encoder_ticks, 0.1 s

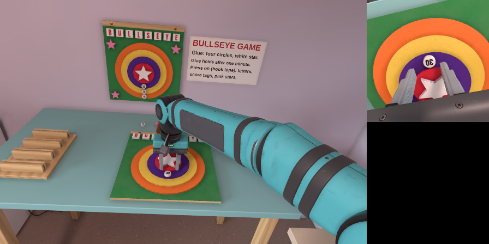R joints -44 -9 114 0 75 26, 419 344 64, 0 -1 -100, -30 95 -1, 43. Camera -145 188 600, 84 18 -52, 25 -96 8
1549,1951,3349,2046,2896,2349,43

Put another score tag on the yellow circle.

1618,1988,3286,2045,2922,2200,43
